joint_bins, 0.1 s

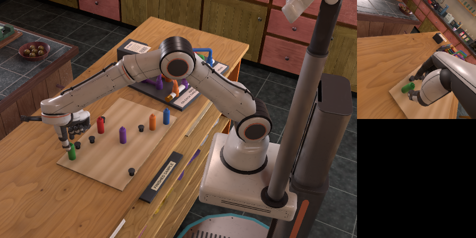R joints -18 41 82 -63 82 93, 698 72 97, -1 0 -100, 18 -98 0, 22, tips 21 36 177, 22 96 178, 8 62 106, -14 57 94, -30 56 85. Torso joints 575. Base. Camera 84 1125 1234, 15 -74 -65, -97 -23 5

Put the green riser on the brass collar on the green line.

128 130 129 128 125 132 40 128 128 128 128 128 128 128 128 128 128 128 128 128 128 128 128 128 128 128
